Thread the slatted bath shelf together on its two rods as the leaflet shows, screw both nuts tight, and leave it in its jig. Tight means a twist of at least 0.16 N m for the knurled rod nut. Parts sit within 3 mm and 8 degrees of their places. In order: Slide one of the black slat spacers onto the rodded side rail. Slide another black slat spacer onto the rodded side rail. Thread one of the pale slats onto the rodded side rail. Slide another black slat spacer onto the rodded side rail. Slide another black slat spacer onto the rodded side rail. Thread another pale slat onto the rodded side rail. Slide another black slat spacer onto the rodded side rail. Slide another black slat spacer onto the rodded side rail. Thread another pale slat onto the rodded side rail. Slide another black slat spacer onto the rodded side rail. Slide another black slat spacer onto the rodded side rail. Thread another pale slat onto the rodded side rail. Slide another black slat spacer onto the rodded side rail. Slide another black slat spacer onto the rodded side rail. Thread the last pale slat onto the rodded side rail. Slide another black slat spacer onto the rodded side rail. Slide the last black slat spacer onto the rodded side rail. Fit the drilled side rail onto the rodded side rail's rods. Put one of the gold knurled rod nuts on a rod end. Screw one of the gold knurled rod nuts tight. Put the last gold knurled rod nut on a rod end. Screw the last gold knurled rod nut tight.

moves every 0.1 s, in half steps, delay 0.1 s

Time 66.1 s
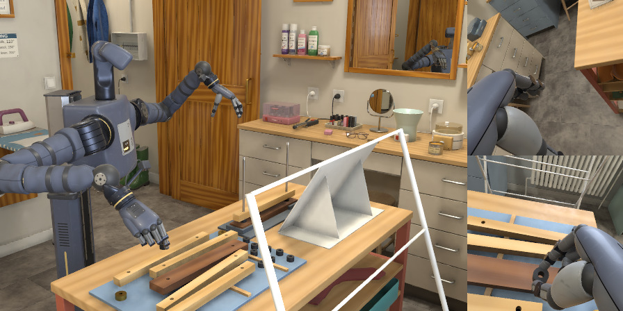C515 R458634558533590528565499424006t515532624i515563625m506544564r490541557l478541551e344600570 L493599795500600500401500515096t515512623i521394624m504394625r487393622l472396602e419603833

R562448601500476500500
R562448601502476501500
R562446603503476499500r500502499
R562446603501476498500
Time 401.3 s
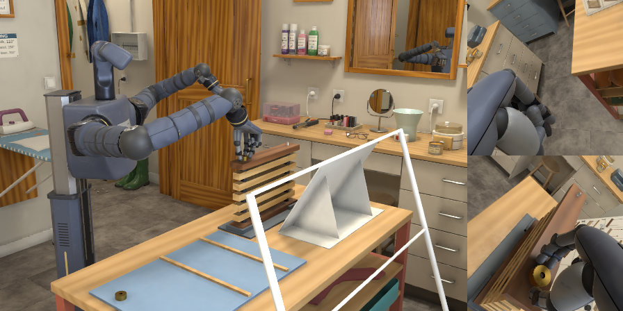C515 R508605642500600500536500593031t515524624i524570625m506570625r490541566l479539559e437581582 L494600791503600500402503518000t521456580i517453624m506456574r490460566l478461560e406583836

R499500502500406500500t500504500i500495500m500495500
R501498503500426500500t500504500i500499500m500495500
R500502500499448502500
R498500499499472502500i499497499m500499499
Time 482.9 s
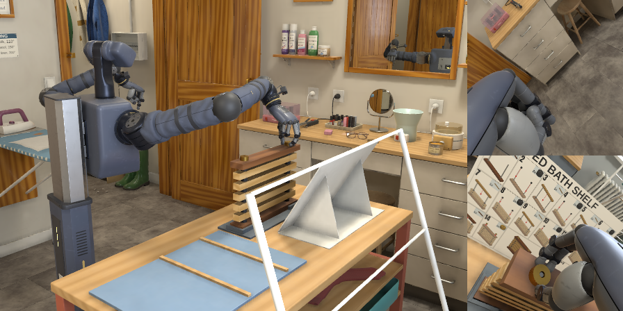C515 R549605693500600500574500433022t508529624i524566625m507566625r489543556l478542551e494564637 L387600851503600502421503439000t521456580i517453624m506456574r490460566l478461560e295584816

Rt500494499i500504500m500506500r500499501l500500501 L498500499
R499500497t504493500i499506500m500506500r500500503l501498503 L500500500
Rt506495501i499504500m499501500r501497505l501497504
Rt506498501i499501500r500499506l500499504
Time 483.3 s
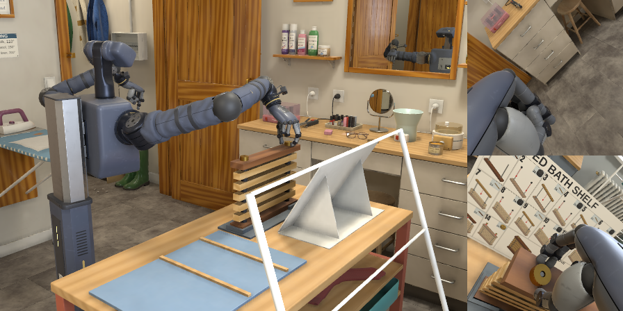C515 R549605692500600500574500433034t511523624i524571625m507573625r490541559l478540554e494564637 L386600851503600502421503439000t521456580i517453624m506456574r490460566l478461560e295584816

Rr500499503l500500503
R500500500r500500502l501500502
Rr500500502l501500502
hold
Rr500500502l500500502
R500496500t501495500i500506500m500506500r500500502
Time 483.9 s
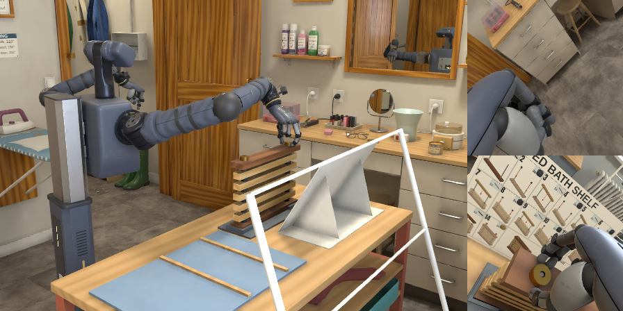C515 R549605693500600500574500433033t514522624i523571625m506571625r490540564l479540558e494564637 L386600851503600502421503439000t521456580i517453624m506456574r490460566l478461560e295584816

R500484500r500500502
R499468502l500500501
R495450501t500498500
R485442505500498500500t500495500i500504500m500504500e492472507
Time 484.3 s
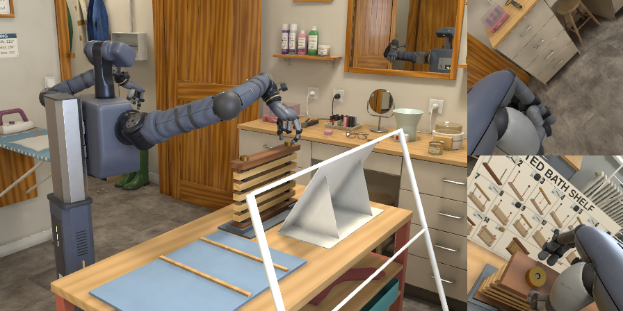C515 R549599693500600500574500433044t515518624i523576625m506577625r490540566l478539559e494562638 L387600851503600502421503439000t521456580i517453624m506456574r490460566l478461560e295584816

R459452518500490500500t500492500i500508500m500507500
R434472531500482500500
R422490535500480500500
R423500534500480500500e493490496
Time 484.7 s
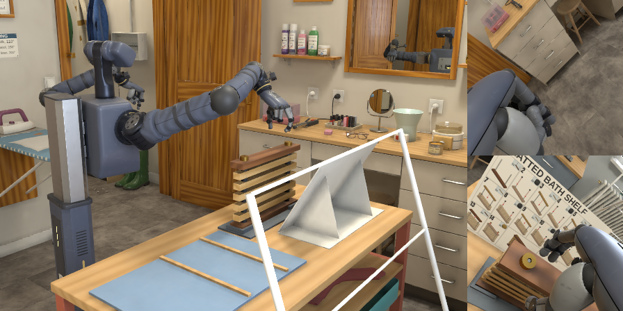C515 R537592698501600500581500441058t515510624i523584625m506584625r490540566l478539559e492558637 L386600851503600502421503439000t521456580i517453624m506456574r490460566l478461560e295584816

R432504530499482502500e491482499
R445502526499486502500e490478501
R461502519499490502500e494484503
R472502512e497492501
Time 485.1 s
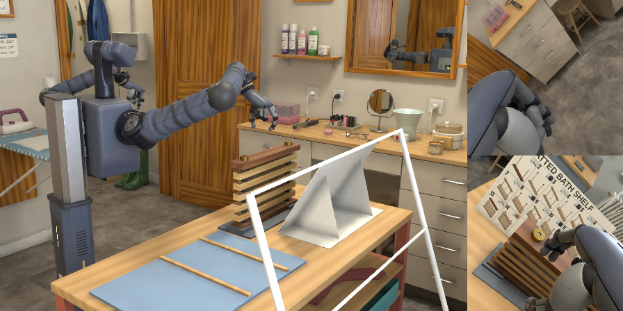C515 R525592704500600499586499450059t515510624i523584625m506584625r490540566l478539559e490555637 L386600851503600502421503439000t521456580i517453624m506456574r490460566l478461560e295584816

R487500506502498501500
R497500501
hold
hold
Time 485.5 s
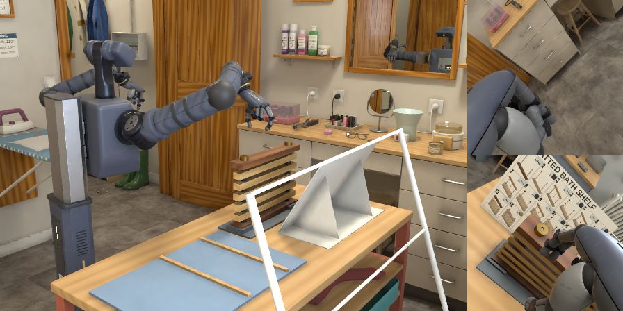C515 R523593704500600500587500450059t515510624i523584625m506584625r490540566l478539559e490555637 L387600851503600502421503439000t521456580i517453624m506456574r490460566l478461560e295584815

hold
hold
hold
hold
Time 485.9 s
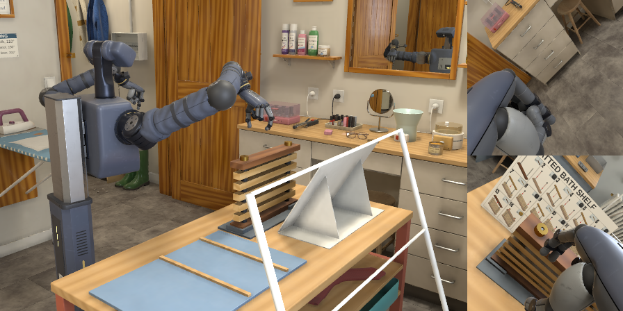C515 R523593704500600500587500450059t515510624i523584625m506584625r490540566l478539559e490555637 L386600851503600502421503439000t521456580i517453624m506456574r490460566l478461560e295584815

hold
hold
hold
hold
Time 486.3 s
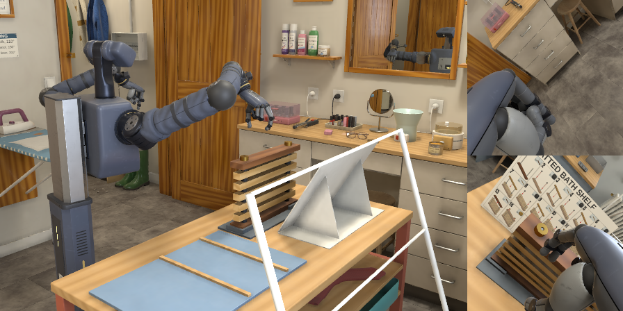C515 R523593704500600500587500450059t515510624i523584625m506584625r490540566l478539559e490555637 L386600851503600502421503439000t521456580i517453624m506456574r490460566l478461560e295584815

done
